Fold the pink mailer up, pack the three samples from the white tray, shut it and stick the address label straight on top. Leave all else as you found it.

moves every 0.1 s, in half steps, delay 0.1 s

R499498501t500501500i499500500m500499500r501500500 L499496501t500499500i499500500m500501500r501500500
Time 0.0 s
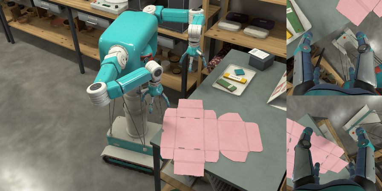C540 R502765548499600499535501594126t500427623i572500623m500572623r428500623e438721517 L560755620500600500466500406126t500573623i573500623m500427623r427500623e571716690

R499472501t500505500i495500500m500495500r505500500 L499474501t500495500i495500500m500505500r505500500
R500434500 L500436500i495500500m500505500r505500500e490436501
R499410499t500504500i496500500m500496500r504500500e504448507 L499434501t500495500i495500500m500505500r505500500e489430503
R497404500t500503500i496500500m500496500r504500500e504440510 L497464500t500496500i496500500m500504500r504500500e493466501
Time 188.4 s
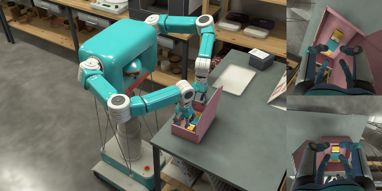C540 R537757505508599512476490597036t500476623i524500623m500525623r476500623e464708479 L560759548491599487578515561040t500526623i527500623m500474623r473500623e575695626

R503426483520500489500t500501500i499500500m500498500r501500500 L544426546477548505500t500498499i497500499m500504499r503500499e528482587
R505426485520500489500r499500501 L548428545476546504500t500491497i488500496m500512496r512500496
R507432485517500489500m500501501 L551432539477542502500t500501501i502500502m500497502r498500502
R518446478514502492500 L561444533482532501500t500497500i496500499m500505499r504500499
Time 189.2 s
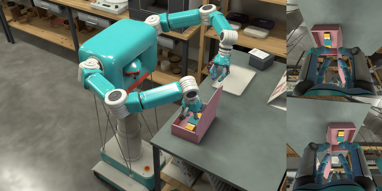C540 R548737495518593531475474593033t500477623i523500623m500523623r477500623e468703482 L588737562479593470595526517032t500523623i523500623m500478623r478500623e581693647

L517494503
R497496500
hold
L500498500
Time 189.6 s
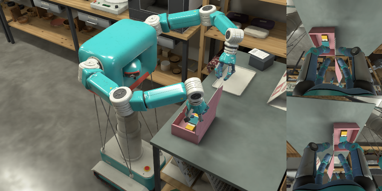C540 R549737494518593531475474593033t500477623i523500623m500523623r477500623e469703483 L590737562479593470595526517033t500523623i523500623m500477623r477500623e581694647

R504498499 L504498496 B498500500
R507498493 L507496493 B495500500
R512496492 L509494492 B492500500
R513496490 L513496490 B490500500
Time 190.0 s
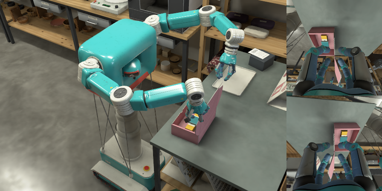C540 R550737494518593531475474593033t500477623i523500623m500523623r477500623e470702486 L591737561480593470595526517033t500523623i523500623m500477623r477500623e579694646

R512496492 L512498492 B491500500
R507498493 L507498493 B493500500
R504498499
L500496500
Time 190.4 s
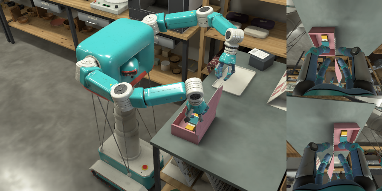C540 R549738494518593531475474593033t500477623i523500623m500523623r477500623e470702489 L590737562479593470595526517033t500523623i523500623m500477623r477500623e577694645

R500496500
hold
hold
hold
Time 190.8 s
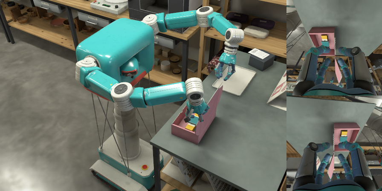C540 R550737494518593531475474593033t500477623i523500623m500523623r477500623e470702489 L590737562480593470595526517033t500523623i523500623m500477623r477500623e577694645

hold
R503508503500498500500 L499506496501502501500
R507518504501496501500 L499516493
R510524507 L497524491501502501500
R508526509 L495526491
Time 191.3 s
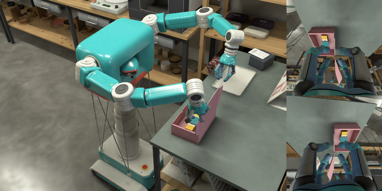C540 R550740494517593531474474593033t500477623i523500623m500523623r477500623e471703490 L590739561479593471595527516033t500523623i523500623m500477623r477500623e576695643

R505528509 L492526491
R505528511 L489528491
R504528513 L492530491
R504528513 L492528491
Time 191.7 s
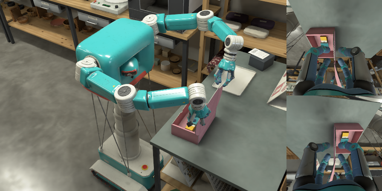C540 R552746496517593532474473593033t500477623i523500623m500523623r477500623e473707491 L589745558478593471595527516033t500523623i523500623m500477623r477500623e577699642

R501516507 L493514496
hold
hold
hold
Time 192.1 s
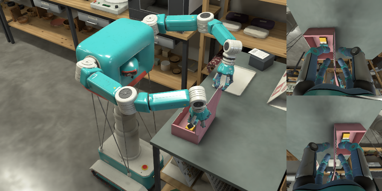C540 R553750498517593532474473593033t500477623i523500623m500523623r477500623e473709491 L588749557478593471595527516033t500523623i523500623m500477623r477500623e577701641

hold
hold
R497496503
hold
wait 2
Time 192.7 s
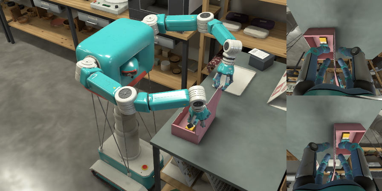C540 R553750498517593532474473593033t500477623i523500623m500523623r477500623e473709491 L588749557478593471595527516033t500523623i523500623m500477623r477500623e577701641

Rt500505500i495500500m500496500r505500500 L499498501t500496500i495500500m500506500r505500500
hold
Rt500505500m500495500r506500500 Lt500496500i495500500m500506500r505500500
Rt500505500i495500500m500495500r506500500 Lt500496501i495500500m500506500r505500500
Rt500505500i495500500m500495500r506500500 Lt500496500i495500500m500506500r505500500
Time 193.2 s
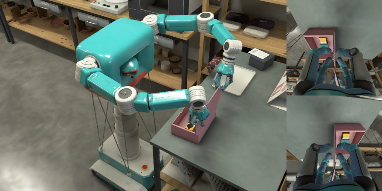C540 R553750498517593532474473593022t500483623i518500623m500519623r483500624e473709491 L588749557478593471595527516022t500518623i518500623m500483624r482500623e577701641

Rt500505500i495500500m500495500r506500500 Lt500495500i495500500m500506500r505500500
Rt500505500i495500500m500495500r506500499 Lt500494500i494500500m500506500r506500500
Rt500505500i495500500m500495500r506500499 Lt500495500i494500500m500506500r506500500
Rt500505500i494500500m500495500r506500500 Lt500495500i494500500m500507500r506500500
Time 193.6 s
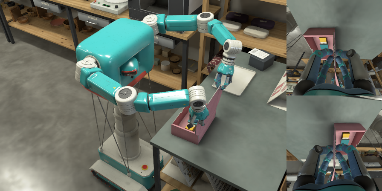C540 R553750498517593532474473593012t500488623i513500624m500514623r489500623e473709491 L588749557478593471595527516011t500513623i513500624m500489624r487500624e577701641

Rt500505500i499500500m500495500r505500500 Lt500495499i494500499m500507499
Rt500505500 Lt500495500i498500499m500502499r501500499
Rt500507496i488500493m500489494r511500493 Lt500487492i481500488m500521486r521500487
Rt500519486i469500478m500472479r528500478 Lt500476481i466500470m500536467r536500469
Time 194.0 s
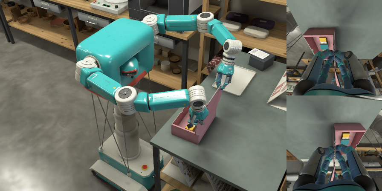C540 R553750498517593532474473593006t500492624i512500624m500511624r492500624e473709491 L588749557478593471595527516004t500509624i510500624m500491625r489500624e577701641

Rt500528474i459500460m500461460r538500459 Lt500470471i459500454m500542450r542500453
R497496500t500530471i460500456m500461456r540500454 Lt500471473i460500456m500541452r540500455
Rt500529473i460500457m500461458r539500455 Lt500472474
Lm500541453
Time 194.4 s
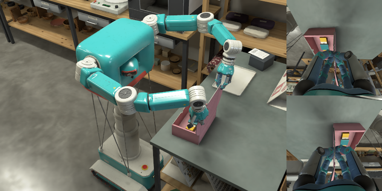C540 R553750498517593532474473593001t500494622i508500622m500508622r494500622e473709491 L588749557478593471595527516000t500506622i507500622m500493623r492500623e577701641

Rt500528474
hold
R494496503499510501500 L496496504500490500500
R491498505496528501500 L490496504501470499500
R488498511494542500500 L486496505502456496500e502474526
R487496512496548498500 L483494505502452496500
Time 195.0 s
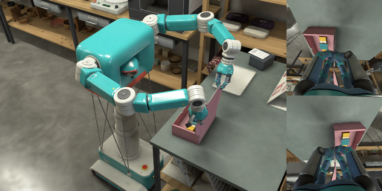C540 R552750499520594528487474596001t500494622i508500622m500508622r494500622e468709488 L587750558483593469592527530000t500507622i507500622m500493623r492500623e577699644

R487498512499548499500e469494477 L483494505500452497500
R490498512499548499500e471488481 L484496504499452499500
R491498514497548500500 L483496502500452497500
R493498515497548500500 L483496502501450499500
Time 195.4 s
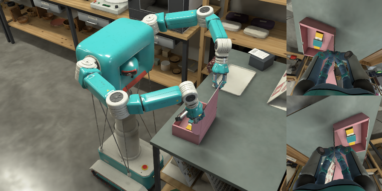C540 R550750500529594519517475595001t500494622i508500622m500508622r494500622e463708484 L585749558494594465578526556000t500507622i507500622m500493623r492500623e577695648

R494498514497548500500i461500458 L483494500501450499500
R495498515497550500500 L484496498501450499500
R495498515499550499500 L485494495500452500500
R497498514499550499500 L485496495499452499500
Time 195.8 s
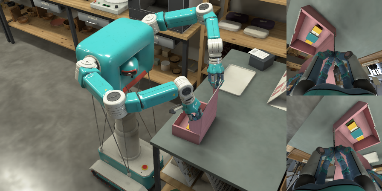C540 R549750503534594507549476584001t500494622i508500622m500508622r494500622e461706483 L582749558507594467553525581000t500507622i507500622m500493623r492500623e576690647

R498498516499548501500 L486496494500450497500e488478476
R501498516499548501500e517484512 L486496494501450499500e485478467
R501498516497550500500 L486494491500450500500e485482467
R502498514497550500500 L486494491500450500500
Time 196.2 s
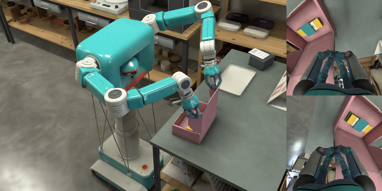C540 R549750506534594494578475557001t500494622i508500622m500508622r494500622e464703485 L579749557520594472516525595000t500507622i507500622m500494623r492500623e573686641

R504498516497548500500 L487496493501450499500
R504498516497548497500 L488496490500452497500
R500500517494548494500 L486498491497452494500
R498500518495546491500 L482500495495454491500
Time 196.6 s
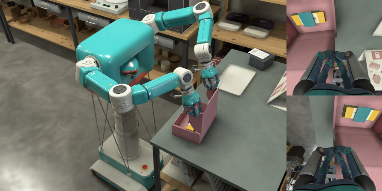C540 R550750509531594483592475530001t500494622i508500622m500508622r494500622e468702488 L577749555528594480485525596000t500507622i507500622m500494623r492500623e571684635

R488506520490538484500 L474502502488464484500
R474512522484524474500 L469508511482478476500t500472475i461499457m500541452r540499455e486480486
R464520523478510468500 L461516520480490467500
R458526523475500463500 L457522524477498461500
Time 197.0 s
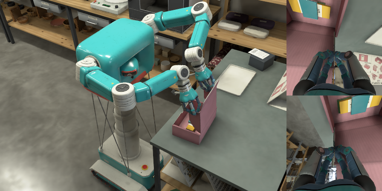C540 R547752514538586467592462507001t500494622i508500622m500508622r494500622e468703488 L571751556546586480465538585000t500507622i507500622m500494623r492500623e567680630

R457532522473494463500i461500459m499462458r539500454 L460528527478504460500
R460538519471492461500 L461532526478508460500
R463542516470492462500e499536496 L464534523480510458500
R464544515470492465500 L467538523480510456500
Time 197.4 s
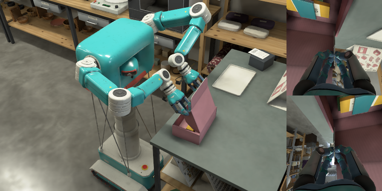C540 R540757518559567456579442518001t500494622i508500622m500508622r494500622e465707485 L564757560566568467480558579000t500507622i507500622m500494623r492500623e566682626

R469548513468492467500 L473540521480508456500i461499457r540499455e472558427
R471550511467492465500 L474544519481508457500i461499457r540499455
R474552511467492465500 L477546516483508456500i461499457r540499455
R479554509468496464500 L478550515481506457500i461499457r540499455
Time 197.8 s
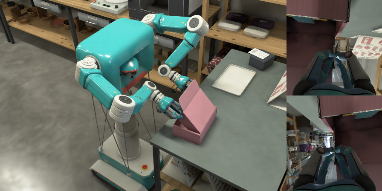C540 R533766521577537448560429538001t500494622i508500622m500508622r494500622e467718487 L559766565580538454507571570000t500507622i507500622m500494623r492500623e561694612

R484544507474498472500 L484536510484504466500i461499457r540499455e442560436
R491522503486498488500 L490514504492502483500i461499457r540499455e454520458
R496504501496500498500 Li461499457r540499455e485500487
Li461498457r540499455
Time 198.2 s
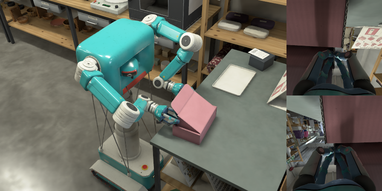C540 R530774522584513447544426552001t500494622i508500622m500508622r494500622e469729491 L556773567585513449526574562000t500507622i507500622m500493623r492500623e551707600

Li461498457r540498455
Li461498457r540498455
Rt500516488i476500483m499476482r525500480 Lt500485489i476499482m500527480r525499481
Rt500501500i499500500m500499500r501500500 Lt500499500i499500500m500501500r501500500
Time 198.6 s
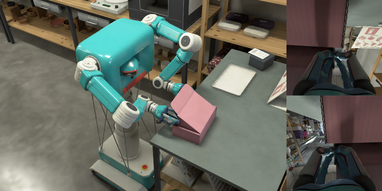C540 R530774522584513447544426551001t500494622i508500622m500508622r494500622e469729491 L556773567585513449526574562000t500507622i507500622m500493623r492500623e551707600

Rt500499500i501500500m500501500r499500500 Lt500501500i501500500m500499500r499500500
Rt500498500i503500500m500503500r497500500 Lt500502500i502500500m500498500r497500500
Rt500497499i503500499m500503499r497500499 Lt500503499i503500499m500497499r497500499
Rt500492500i508500500m500508500r491500500 Lt500508499i508500499m500490499r492500499
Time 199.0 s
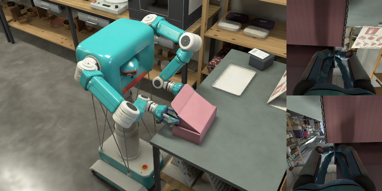C540 R530774522583513446544427551007t500491623i510500623m500511623r491500623e469729491 L556773567585513449526574562006t500510623i510500623m500491624r489500623e551707600

Rt500489500i511500500m500510500r488500500 Lt500511500i511500500m500487499r489500500
Rt500489500i508500500m500507500r491500500 Lt500511501i509500501m500490500r490500500
Rt500494500i504500500m500503500r495500500 Lt500509501i505500501m500495500r495500500
Rt500499501i501500501 Lt500502500m500499500r499500500
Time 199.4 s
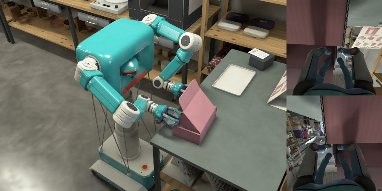C540 R530774522583513446545427552027t500479622i520500622m500520622r480500623e470730491 L556773567585513449526574563030t500523623i519500623m500480623r479500623e551707600

Rm500500501 Lt500497500r501500500
Lr502500500
Rt500501500
hold
hold
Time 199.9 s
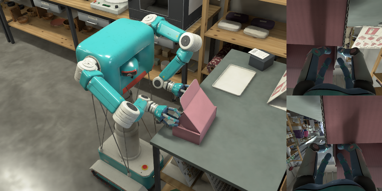C540 R530774522583513446545427552026t500480623i520500623m500520623r480500623e470730491 L556773567585513449526574563027t500520623i520500623m500480623r480500623e551707600

R484490498501496513500t500495500i505500500m500505500r495500501 L497490514513502507500
R472482496504494527500 L492482527522506515500
R466478496503492533500r496500500e479444473 L489478532526508516500
R469476496503488535500e477432473 L492478532529510519500
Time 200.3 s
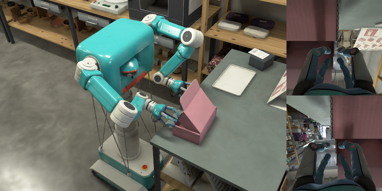C540 R525772522582527450554434552035t500475623i524500623m500524623r476500623e466722487 L554771571581527449523567571027t500520623i520500623m500480623r481500623e554699603

R480462491502480542500 L514480526539516521500
R492444486502472551500 L536482518550520521500e522388573
R498436483502464554500 L545480515553526521500e516382590
R496436484504460551500 L545480515552530525500e519402607
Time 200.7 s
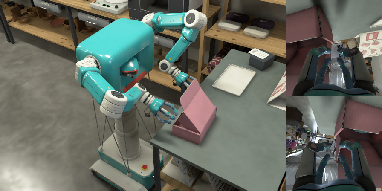C540 R523762519576556467562454564036t500475623i525500623m500525623r475500623e455697480 L560768575567557452526543586027t500520623i520500623m500480623r481500623e559677618

R496438484506456547500 L546482517550532527500e530434621
R499440487509452544500 L546484517545536527500e525456617
R502446493509454536500 L541486511538536525500e508466584
R504448499508458526500 L538488505532536522500
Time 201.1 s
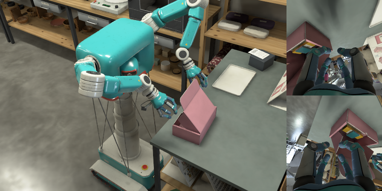C540 R523751517563577490552468579036t500475623i525500623m500525623r475500623e441677481 L568766579545579459540523589027t500520623i520500623m500480623r481500623e563667637

R506454506505462517500 L533490499526534519500
R507466513501470510500 L527492494517528512500
R508474517498478504500 L522496488510524507500e470478468
R511478520497480500500 L521498491510522507500e488494478
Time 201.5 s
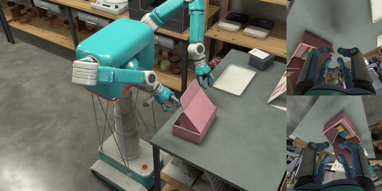C540 R525742519556583507532471590036t500475623i525500623m500525623r475500623e436667486 L575765577525590465559515580027t500520623i520500623m500480623r481500623e556657638

R509478521497480500500 L522496488508522506500e515514505
R512474527494478500500 L523500481508528506500e550546535
R523466544490472496500 L533504471508538509500e576584554
R530460557488466490500 L543506461508546509500e578606550
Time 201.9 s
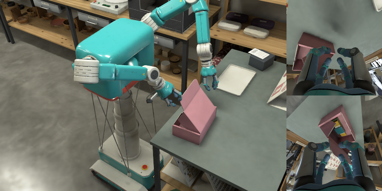C540 R527737524555582512518474595036t500475623i525500623m500525623r475500623e438666487 L580765573516593466571513569027t500520623i520500623m500480623r481500623e560662641

R537454567485460487500 L544506450505550509500e562612521
R539448573482458484500 L535504439503552506500e540602484
R542450576481458483500 L516504424500550506500e517580451
R545460573483460483500 L498504414498544504500e499564424
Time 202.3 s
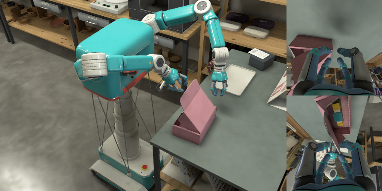C540 R537726541559578520483488598036t500475623i525500623m500525623r475500623e447662493 L589766559496594467592517536027t500520623i520500623m500480623r481500623e574688642

R551492556488472487500 L483504403499538501500e484554410
R557532534493486493500 L476504399500534500500e470552402
R542538515 L471506403497530497500e463550403
R518518505 L470512410496528496500e457552411
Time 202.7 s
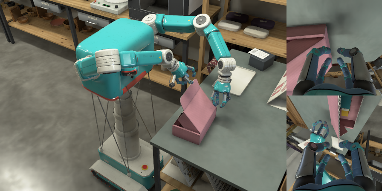C540 R548730550561576523469495595036t500475623i525500623m500525623r475500623e460665498 L584768538486594469598518510027t500520623i520500623m500480623r481500623e569700621

L473534434493520496500e463554435
L481564468494510497500e478552468
L493556493497502497500
L499524499
